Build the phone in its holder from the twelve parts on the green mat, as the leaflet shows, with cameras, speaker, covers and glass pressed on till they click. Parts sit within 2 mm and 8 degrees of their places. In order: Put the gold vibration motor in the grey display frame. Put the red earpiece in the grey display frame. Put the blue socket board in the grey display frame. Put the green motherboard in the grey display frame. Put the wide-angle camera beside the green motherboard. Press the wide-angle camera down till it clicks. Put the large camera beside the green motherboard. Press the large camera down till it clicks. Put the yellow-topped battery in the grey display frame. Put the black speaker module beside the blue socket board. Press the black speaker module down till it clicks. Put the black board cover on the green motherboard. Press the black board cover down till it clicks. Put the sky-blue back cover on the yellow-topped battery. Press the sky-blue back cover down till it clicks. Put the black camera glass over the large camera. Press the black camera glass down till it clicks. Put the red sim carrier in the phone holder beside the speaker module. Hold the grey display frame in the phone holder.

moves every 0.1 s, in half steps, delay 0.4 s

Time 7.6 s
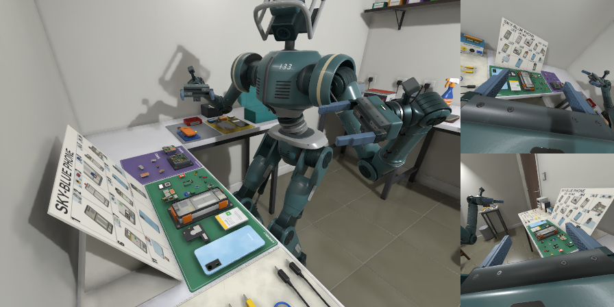C527 R468549472519510402402494481110e490584579 L556543370401514503498470595110e623596411

hold
B500502499
B501506497
B503512495
B504518492
B505523490
B506527488
B507531486
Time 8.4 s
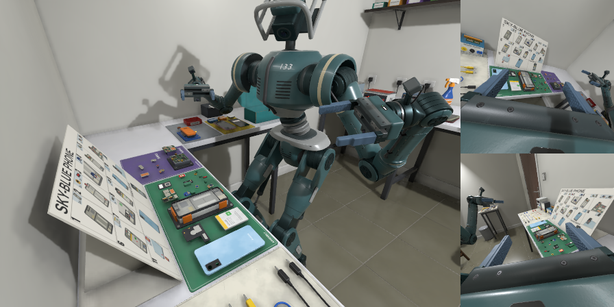C527 R468549471518510402402494481110e491584579 L556543369401514503499470596110e623596410

B507533485
B507535484
B508535484
B508534484
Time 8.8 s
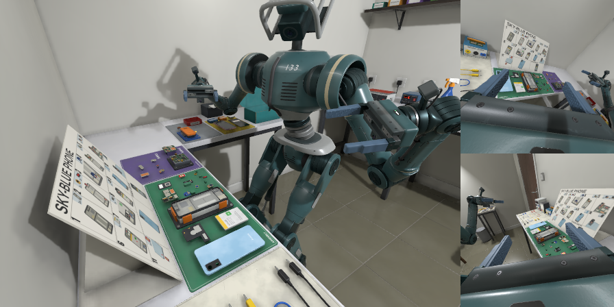C527 R472549464515510402401494484110e498584572 L557543360401514506502470595110e625596400

B507532485
B506530486
B506526488
B505522491
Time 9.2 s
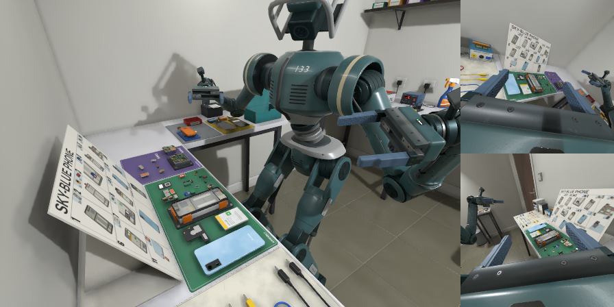C527 R478549454510510401401494489110e508584561 L557543346402514511506470595110e627596383

B504516493
B502511495
hold
hold
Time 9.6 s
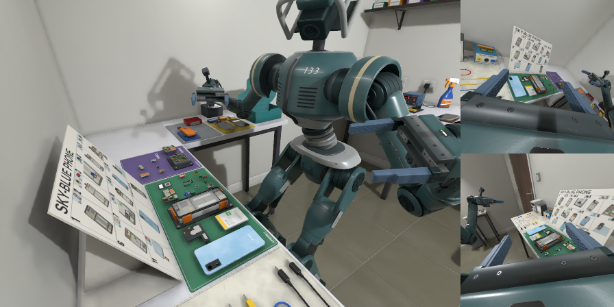C527 R482549446506510401400494493110e517584551 L557543335402514515510470595110e628596368

hold
hold
hold
hold
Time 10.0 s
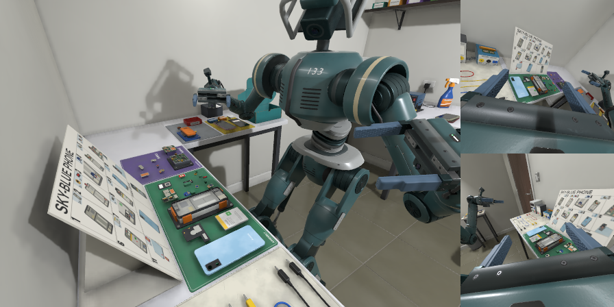C527 R483549444505510401400494494110e520584547 L557543331402514516511470595110e628596362

hold
R495510496507506498460
R486522490514512494460
R479540481524520489460
R470554474531528486460
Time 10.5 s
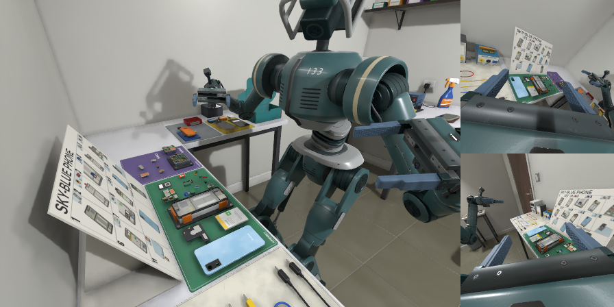C527 R483549444505510401400494494110e520584547 L557543332402514516511470595110e628596363

R466562473536530486460e441430522
R466566473538530484460e429442500
R466568473536532484464e428472474
R466572475536534486500e434512447
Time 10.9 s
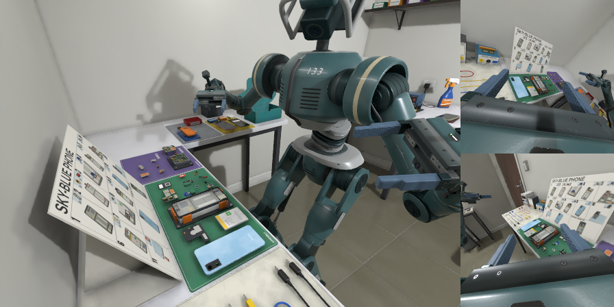C527 R480556441495523403400500505086e517579551 L557543332402514516511470595110e628596363

R465576477538534486500e443542425
R469576478538532484500
R473578479536530484500
R478576483534530485500
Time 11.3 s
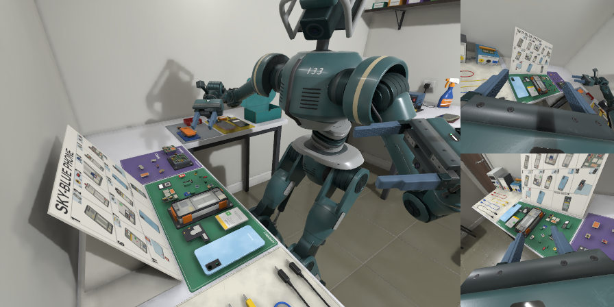C527 R473570435478550416404506529050e503568551 L557543331402514516511470595110e628596363

R483566487531526488500
R488552490524520490500
R493536494517512493500
R499522498510508495500
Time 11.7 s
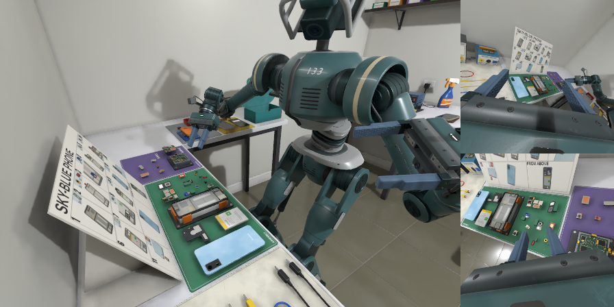C527 R466587431467573440415505552037e493577533 L557543331402514516511470595110e628596363

R500510500504504499500
hold
hold
hold
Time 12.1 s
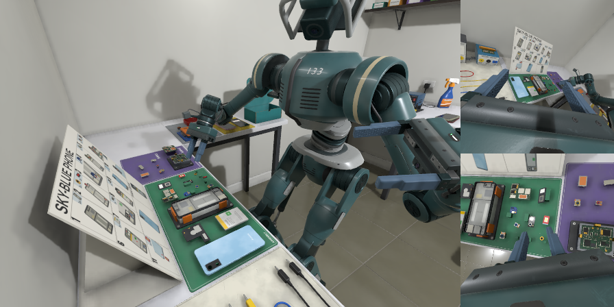C527 R463597429465583457423501564037e489582521 L557543331402514516511470595110e628596363

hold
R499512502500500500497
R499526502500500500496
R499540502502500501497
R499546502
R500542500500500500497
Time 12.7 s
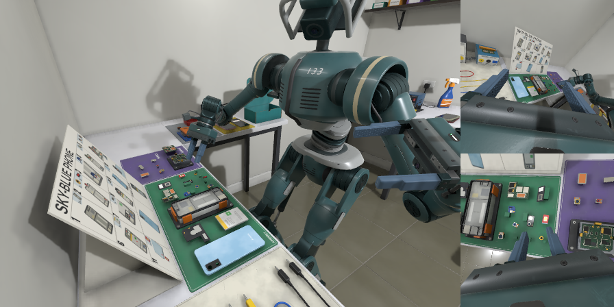C527 R463598429465584458424500565037e489583519 L557543331402514516511470595110e628596363

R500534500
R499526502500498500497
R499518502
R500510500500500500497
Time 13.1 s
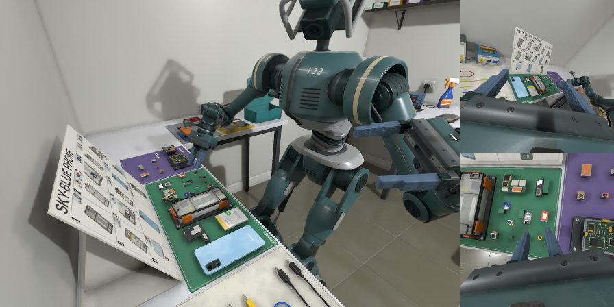C527 R463606429464584459424499565031e492584522 L557543331402514516511470595110e628596363

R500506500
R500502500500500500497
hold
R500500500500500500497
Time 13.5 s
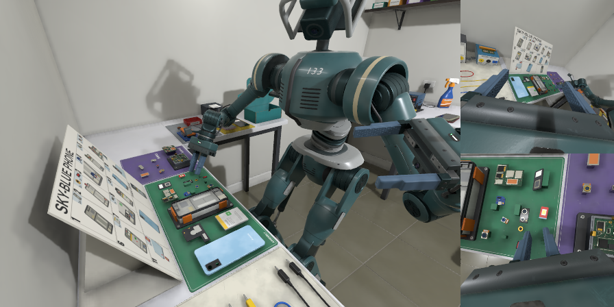C527 R463611429465584458423499564025e494585523 L557543331402514516511470595110e628596363

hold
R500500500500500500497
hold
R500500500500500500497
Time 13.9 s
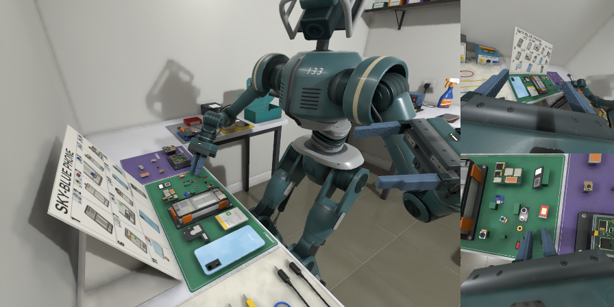C527 R463612429465584459423499564019e494586523 L557543331402514516511470595110e628596363

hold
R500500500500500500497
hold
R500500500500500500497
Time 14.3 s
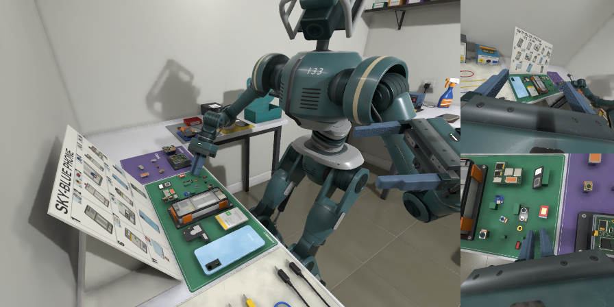C527 R463612429465584459423499564013e494586523 L557543331402514516511470595110e628596363

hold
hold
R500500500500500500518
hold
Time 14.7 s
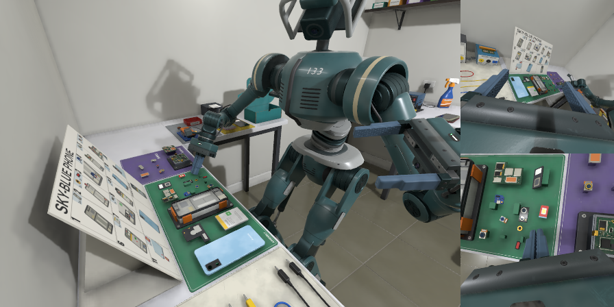C527 R463612429465584459423499564002e494586523 L557543331402514516511470595110e628596363

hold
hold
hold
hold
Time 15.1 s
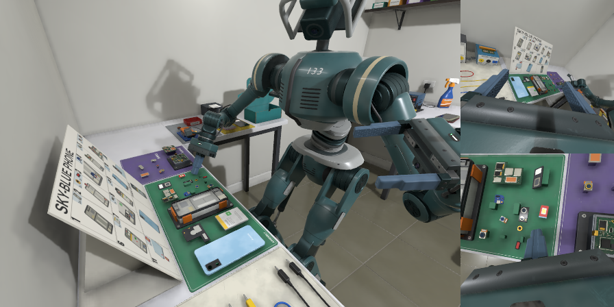C527 R463612429465584459423499564000e494586523 L557543331402514516511470595110e628596363

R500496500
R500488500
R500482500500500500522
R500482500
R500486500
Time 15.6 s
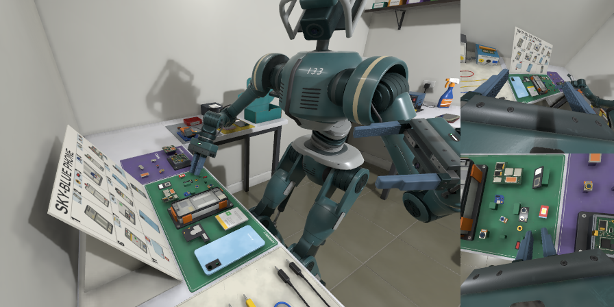C527 R463612429465584459423499564018e494586523 L557543331402514516511470595110e628596363

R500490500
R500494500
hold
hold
